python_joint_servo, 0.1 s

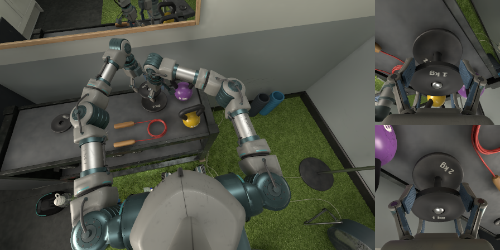R joints 94 6 -82 71 -96 89 -162, 574 53 962, 11 11 -99, -71 70 0, 80. L joints 94 13 -78 42 90 -100 -104, 649 131 964, -11 -11 -99, 72 -70 0, 80. Torso joints 310. Base. Head -12 66. Camera 94 -12 1589, 39 -8 -92, -20 -98 0
right.servo_j([1.642, 0.113, -1.427, 1.237, -1.675, 1.557, -2.820])
right.gripper.move(0.080)
left.servo_j([1.645, 0.226, -1.358, 0.741, 1.566, -1.751, -1.814])
left.gripper.move(0.080)
torso.move(0.310)
base.move(0.000, 0.000, 0.000)
head.move(-0.202, 1.151)

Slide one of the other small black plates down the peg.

right.servo_j([1.600, 0.109, -1.449, 1.236, -1.715, 1.495, -2.818])
right.gripper.move(0.078)
left.servo_j([1.592, 0.232, -1.354, 0.771, 1.558, -1.718, -1.813])
left.gripper.move(0.078)
